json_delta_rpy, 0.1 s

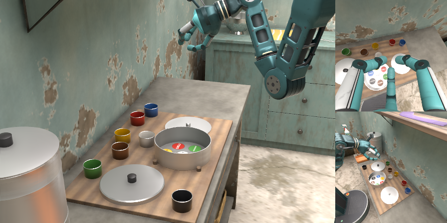R 495 -44 407, 70 -7 -71, -34 -91 -24, 22, tips 0 -19 153, 17 10 152, -17 10 152. Base. Camera -213 1035 758, 53 -73 -42, -81 -59 -1

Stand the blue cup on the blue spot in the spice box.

{"arm": {"position": {"x": -0.3, "y": 0.0, "z": -8.1}}}
